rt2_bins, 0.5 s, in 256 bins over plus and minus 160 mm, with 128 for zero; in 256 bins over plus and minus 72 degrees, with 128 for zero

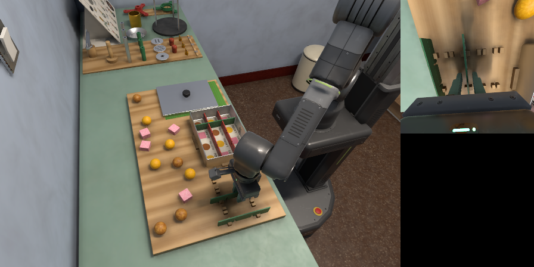R 487 237 40, 0 0 -100, 0 -100 0, 24. Base. Camera 721 536 749, -21 -61 -77, -96 28 3

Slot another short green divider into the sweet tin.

0 128 128 127 128 128 128 255 128 128 128
